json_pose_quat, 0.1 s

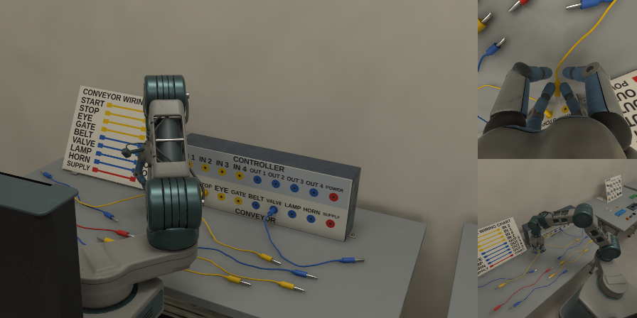R 574 156 891, 0 0 -100, 98 22 0, 26, tips 0 -26 158, 27 0 158, 0 19 160, -18 0 159. Base. Camera -749 -604 1625, 86 33 -38, 37 -93 5
{"arm": {"position": [0.574, 0.156, 0.891], "rotation": [0.000, -0.624, -0.782, -0.001], "gripper": 0.026, "thumb": [0.000, -0.026, 0.158], "index": [0.027, 0.000, 0.158], "middle": [0.000, 0.019, 0.160], "ring": [-0.018, 0.000, 0.159]}, "base": [0.000, 0.000, 0.000]}

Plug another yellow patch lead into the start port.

{"arm": {"position": [0.578, 0.143, 0.890], "rotation": [0.000, -0.505, -0.863, 0.000], "gripper": 0.012, "thumb": [0.000, -0.027, 0.158], "index": [0.027, 0.000, 0.157], "middle": [0.000, 0.005, 0.153], "ring": [-0.004, 0.000, 0.152]}}
